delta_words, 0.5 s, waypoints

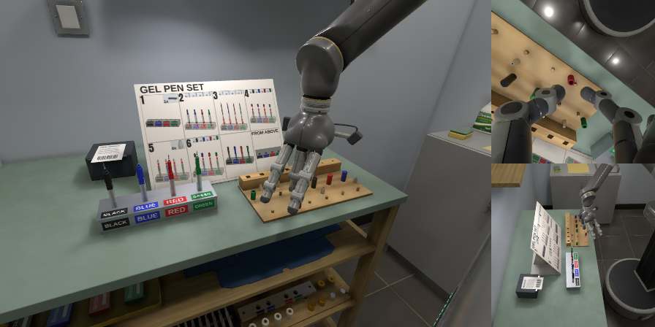R 141 312 502, -4 100 -5, -55 -6 -83, 22, tips 0 -24 176, 30 125 157, 0 21 178, -30 125 157. Camera 389, 1 46 89, 100 -3 0

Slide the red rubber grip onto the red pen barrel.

R right 1 down 41 near 1 tipaway 0 open 1t500499500i500500500m500500500r500501501
